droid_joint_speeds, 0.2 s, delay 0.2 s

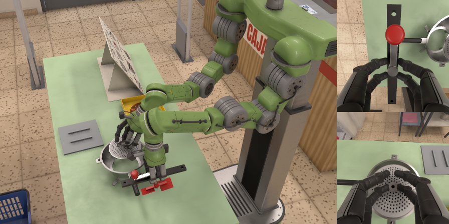R joints -26 4 59 55 132 103 -100, 647 2 966, 59 -1 -81, 0 -100 1, 8, tips 18 -13 145, 18 11 144, -18 15 146, -18 -15 146. L joints 5 25 79 9 120 148 -159, 601 242 1020, 0 0 -100, -7 -100 0, 17, tips 18 16 146, 18 -17 146, -18 -17 146, -18 16 146. Torso joints 681. Base. Camera 900 1032 2067, -30 -68 -67, -92 39 2

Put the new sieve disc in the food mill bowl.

[0.01, -0.01, -0.18, 0.01, 0.12, -0.24, 0.15, 1.00, 0.000, 0.000, 0.000, 0.000, 0.000, 0.000, 0.000, 0.000, 0.000, 0.000, 0.000, 0.000, 0.00, 0.00, -0.01, 0.00, 0.00, 0.00, 0.00, 0.98, 0.000, 0.000, 0.000, 0.000, 0.000, 0.000, 0.000, 0.000, 0.000, 0.000, 0.000, 0.000, 0.000, 0.000, 0.000, 0.00]
